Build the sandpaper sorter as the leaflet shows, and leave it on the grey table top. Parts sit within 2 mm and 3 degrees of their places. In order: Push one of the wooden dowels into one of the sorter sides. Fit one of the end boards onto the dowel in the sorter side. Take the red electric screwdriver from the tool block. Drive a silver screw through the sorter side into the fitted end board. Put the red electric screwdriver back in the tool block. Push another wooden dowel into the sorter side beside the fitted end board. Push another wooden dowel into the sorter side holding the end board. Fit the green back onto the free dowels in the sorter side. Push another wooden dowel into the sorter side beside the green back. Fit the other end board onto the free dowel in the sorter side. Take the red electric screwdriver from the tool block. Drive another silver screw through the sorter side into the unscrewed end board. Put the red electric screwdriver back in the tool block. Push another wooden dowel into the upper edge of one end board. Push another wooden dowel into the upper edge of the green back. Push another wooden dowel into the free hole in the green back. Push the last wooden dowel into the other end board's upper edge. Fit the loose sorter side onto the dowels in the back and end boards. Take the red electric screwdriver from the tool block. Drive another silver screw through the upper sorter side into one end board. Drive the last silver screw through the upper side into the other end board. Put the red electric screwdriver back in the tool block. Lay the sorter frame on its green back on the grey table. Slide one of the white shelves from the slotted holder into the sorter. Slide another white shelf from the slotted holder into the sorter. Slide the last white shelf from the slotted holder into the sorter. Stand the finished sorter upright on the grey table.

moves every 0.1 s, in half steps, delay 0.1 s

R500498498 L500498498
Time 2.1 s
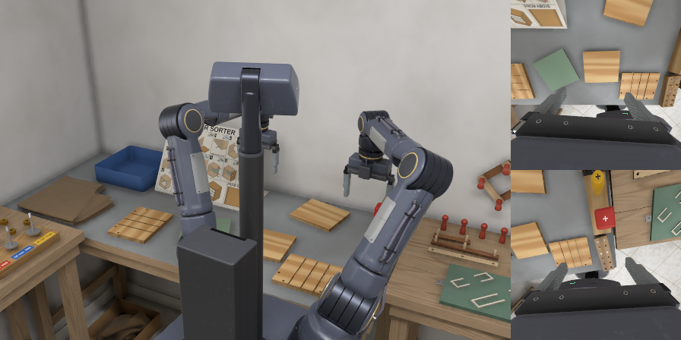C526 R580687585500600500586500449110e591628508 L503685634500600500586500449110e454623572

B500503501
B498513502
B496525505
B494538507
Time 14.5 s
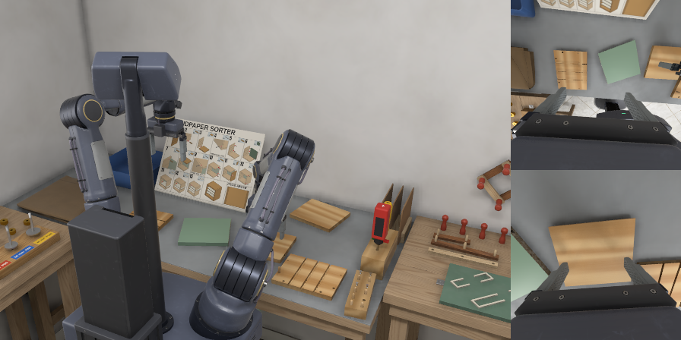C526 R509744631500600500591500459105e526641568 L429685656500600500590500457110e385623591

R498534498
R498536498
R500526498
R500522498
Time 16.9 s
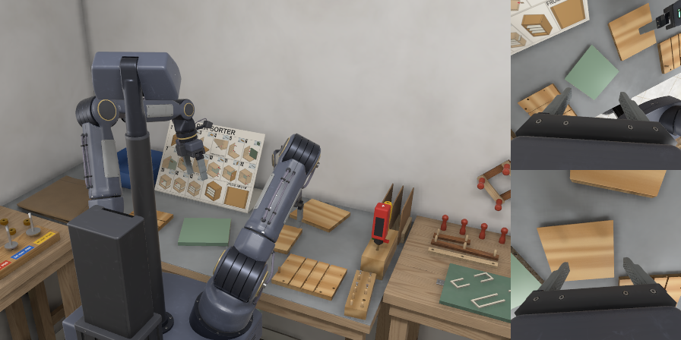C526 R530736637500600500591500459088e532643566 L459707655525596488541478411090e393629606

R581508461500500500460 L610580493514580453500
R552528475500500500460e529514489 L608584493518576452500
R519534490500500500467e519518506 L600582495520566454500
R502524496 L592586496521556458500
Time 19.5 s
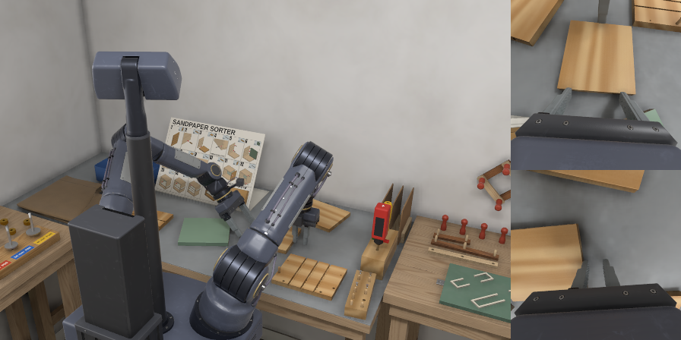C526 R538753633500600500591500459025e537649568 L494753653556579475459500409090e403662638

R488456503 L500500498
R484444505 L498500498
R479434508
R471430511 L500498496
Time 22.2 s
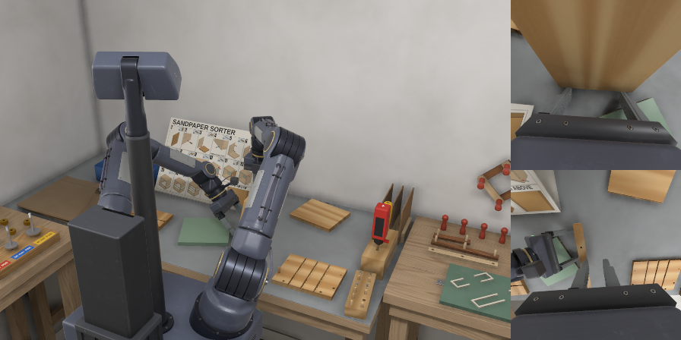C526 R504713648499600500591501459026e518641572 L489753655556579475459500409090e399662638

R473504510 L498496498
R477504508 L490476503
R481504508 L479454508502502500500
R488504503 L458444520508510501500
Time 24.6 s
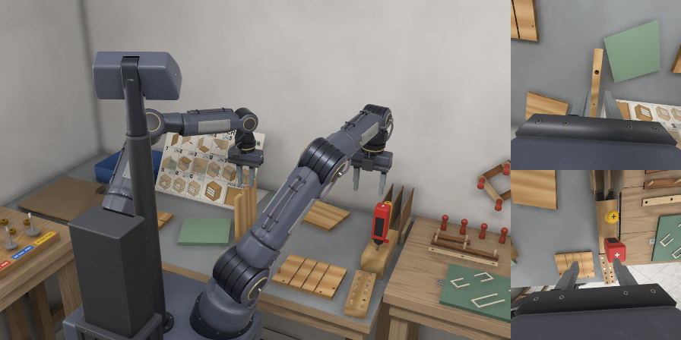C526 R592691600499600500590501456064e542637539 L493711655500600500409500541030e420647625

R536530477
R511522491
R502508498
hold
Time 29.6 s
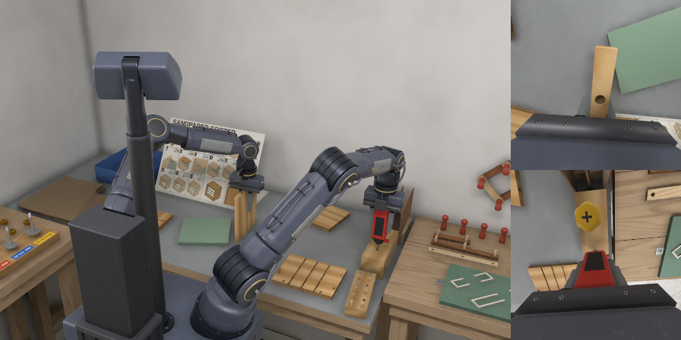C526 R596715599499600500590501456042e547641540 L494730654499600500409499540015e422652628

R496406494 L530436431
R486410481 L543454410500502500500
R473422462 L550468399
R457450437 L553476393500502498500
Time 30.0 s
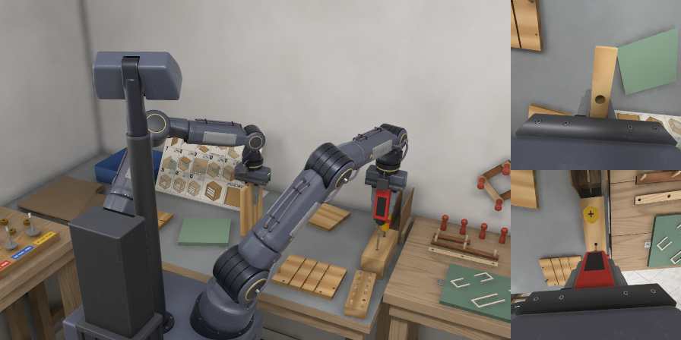C526 R593697595500600500590501456042e542635535 L503720637499600501409499541015e427646621

R443476417 L555480389500504498500
R438500409 L553486393
R438514413498498500500 L553492395498502500500
R448530426 L553500395498502498500
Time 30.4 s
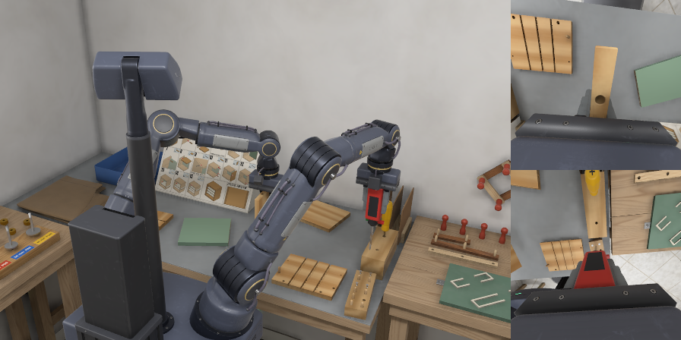C526 R583695579500600501590500456042e529626519 L514717616500600501410500543015e438644614

R459540443 L550512401
R475542468 L534526431500502498500
R491536489 L515536467e526520498
R496520498 L503526490
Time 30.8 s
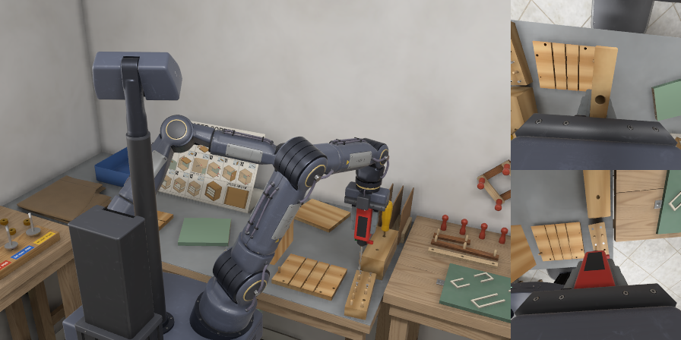C526 R576704569500600500590500457042e525624514 L523721598500600500410500544015e447647609

hold
hold
hold
R496510494502500498500
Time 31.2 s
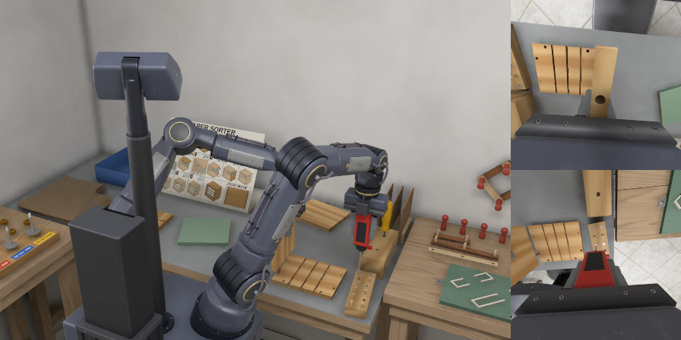C526 R576706569500600500590500457042e525624514 L523724598501600500410501544015e447648609

R491524491
R491524491502500500500
R496518496502500500500
R498516498
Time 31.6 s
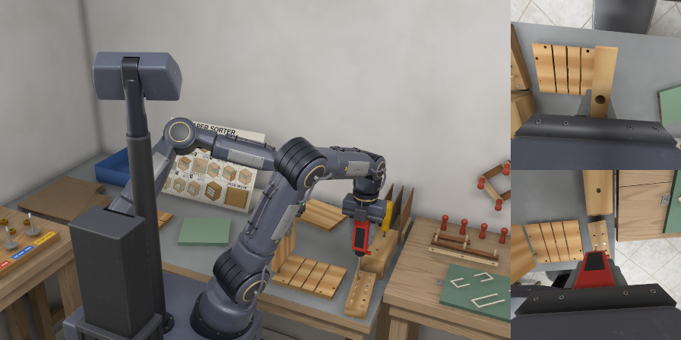C526 R575711568500600501590500457042e525624513 L523724598501600500410501544015e447648609

R498514498
hold
hold
hold
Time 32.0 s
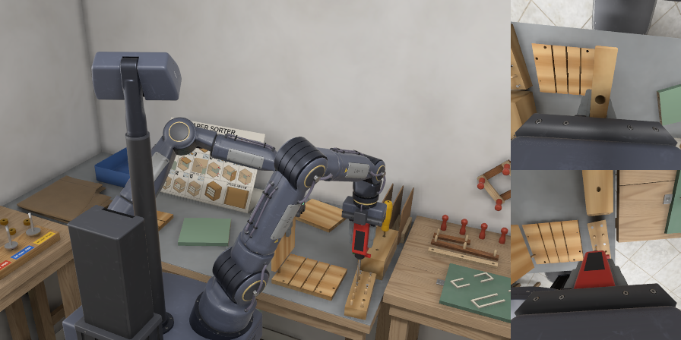C526 R575712568500600501590500457042e525624514 L523724598501600500410501544015e447648609

R498502498
R496490498
R498472498
R498452500
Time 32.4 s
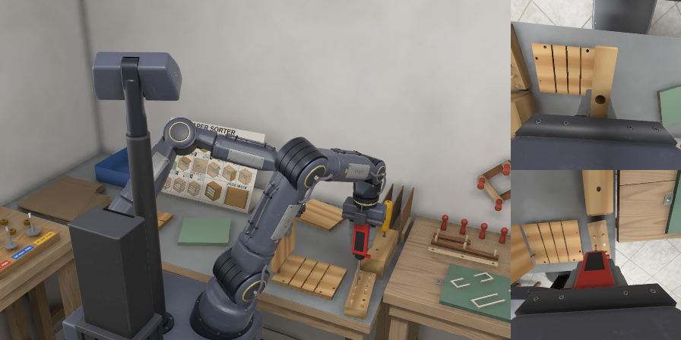C526 R575712568500600501590500457042e525624513 L523724598501600500410501544015e447648609

R496446502
R495450508
R495456512
R495470508
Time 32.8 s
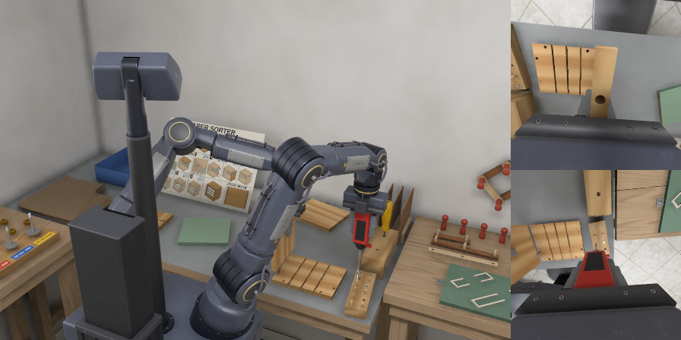C526 R575700569500600501590500457042e523624512 L523723598501600500410501544015e447648609

hold
hold
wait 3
R498498500
hold
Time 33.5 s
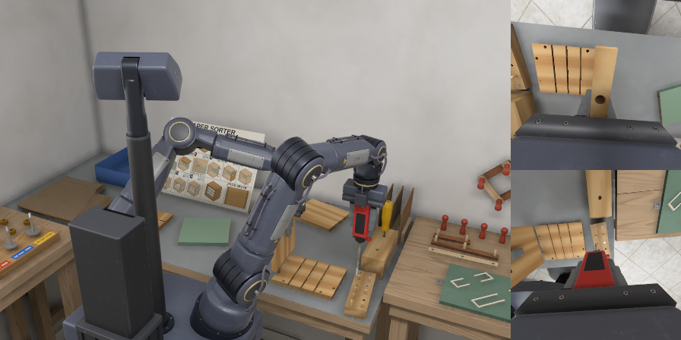C526 R575699570500600501590500457042e523624512 L523724598501600500410501544015e447648609

hold
R498496498
hold
L498500498
L500506496
L499514494500498502500
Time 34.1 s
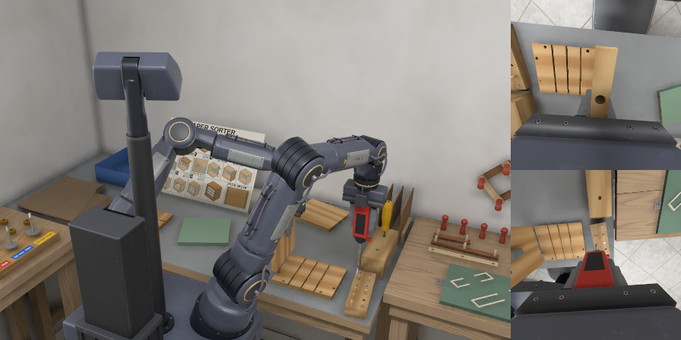C526 R575700570500600501590500457042e523624512 L523724598501600500410501544015e447648609

L499518494
L498516496500500500500
L498510498
hold
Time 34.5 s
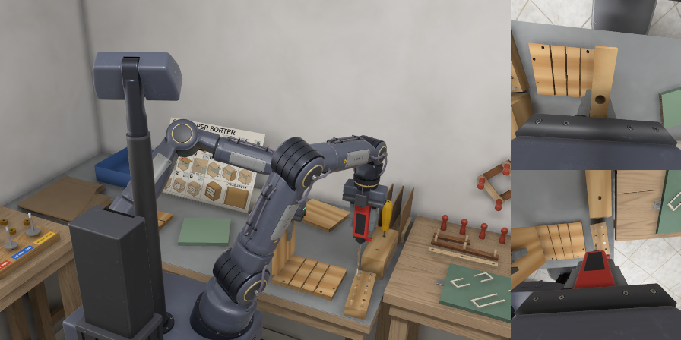C526 R575699570500600501590500457042e523624512 L524727597500600500410500544015e449649609

hold
L498518498502500498500
L498530500504500498500
L498536502506500496500
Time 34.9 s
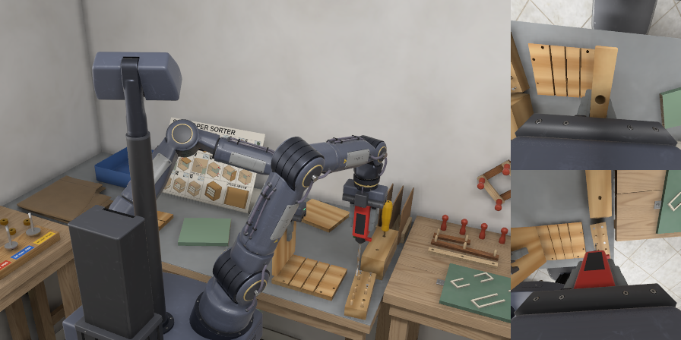C526 R575700570500600501590500457042e523624512 L524728597500600500410500544015e449649609

L500540504508500495500
L501540506510498495500
L501542506
hold
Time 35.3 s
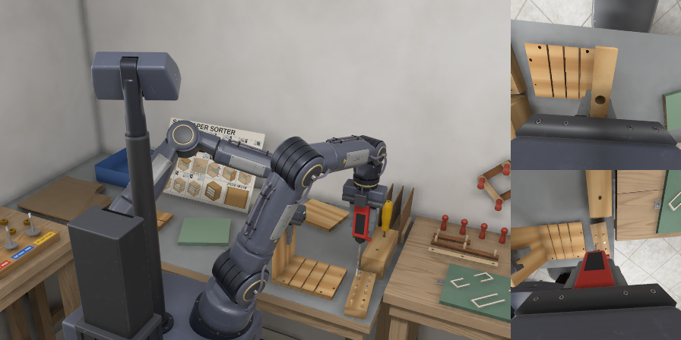C526 R574700570500600501590500457042e523624512 L524731597500600500410500544015e450650610

L501536506
hold
L501534506
L498518502504498498500
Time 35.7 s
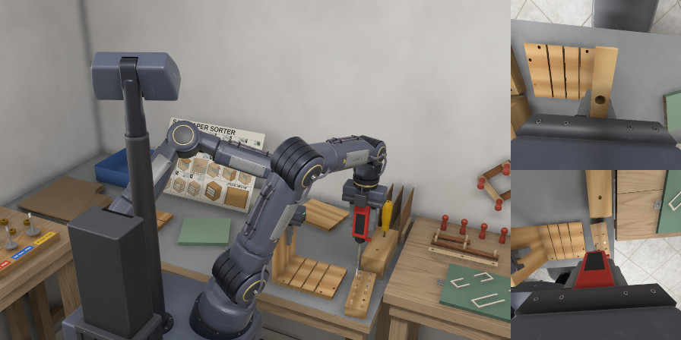C526 R574700570501600501590500457042e523624512 L524731597500600501410500544015e450650610

L498502498500498500500
L496500498
L496498498498500500500
hold
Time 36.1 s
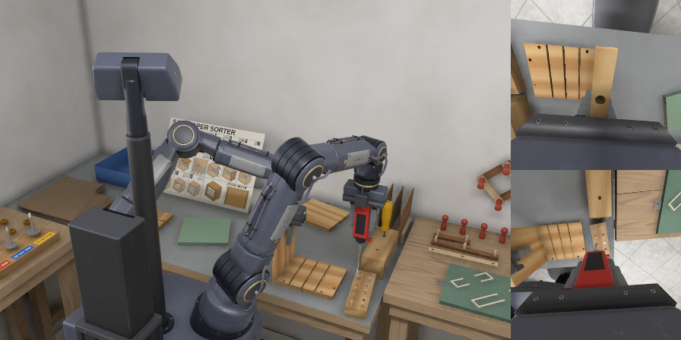C526 R575700570500600501590500457042e523624512 L524731597500600500410500543015e449650610

hold
L496476498500498500500
L498456500498492500500
L503452508498474498500
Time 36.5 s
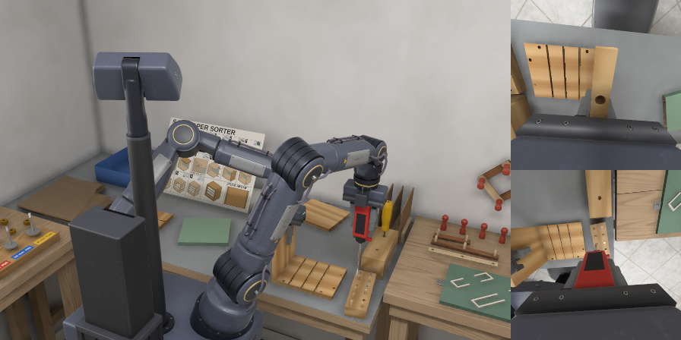C526 R575699570500600501590500457042e523624512 L523728597500600501409499542015e448649609

L504462518500456498500
L504470524500446498500
L506478524500446500500
L504484524500446500500
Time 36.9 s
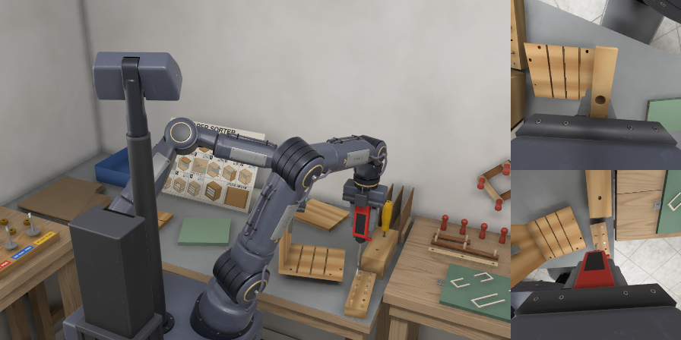C526 R575699570500600501590500457042e523624512 L525721601500600500401500511015e448647607

L504486524500446498500
L504488524500446498500
L504490524500446498500
L506490522500446498500
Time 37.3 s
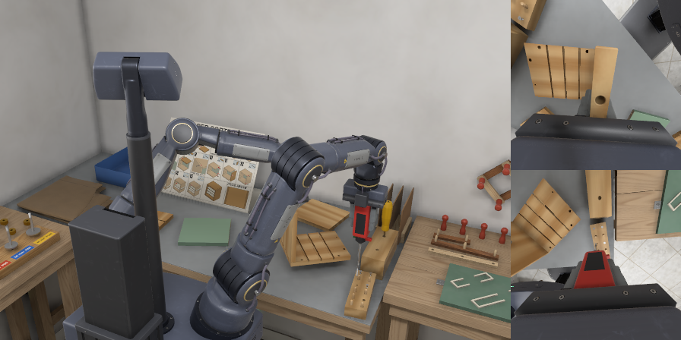C526 R575699570500600501590500457042e523624512 L526719607499600500404499471015e449646605

L506490522502446498500
L504492522502446500500
L502492522500446500500
L504492522500446498500
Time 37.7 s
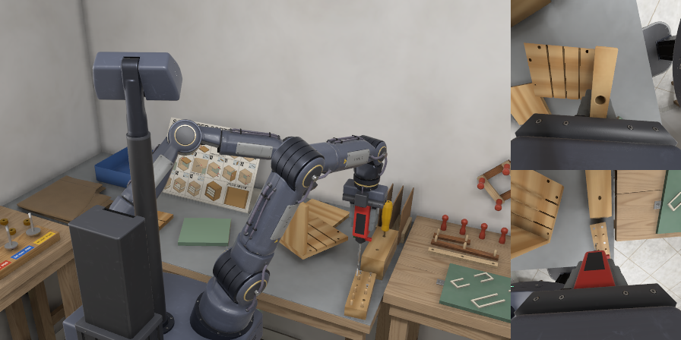C526 R575700570500600501590500457042e523624512 L528718612499600500424499435015e451647604

L504494522502446498500
L504494520502448498500
L504494520500446500500
L504494522500446500500
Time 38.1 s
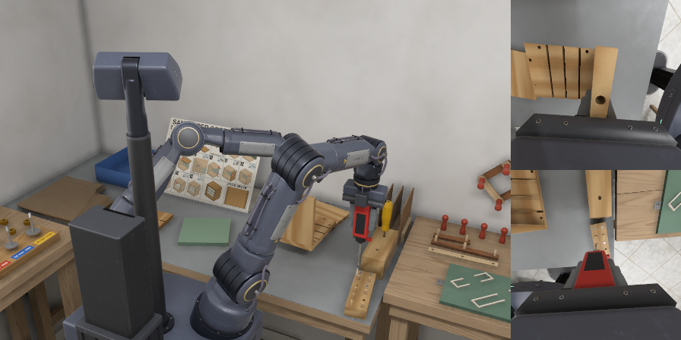C526 R575700570500600501590500457042e523624512 L529717617499600499461499408015e453648603

L504496524502446500500
L504498522502446498500
L504498520502448498500
L504498522502446500500
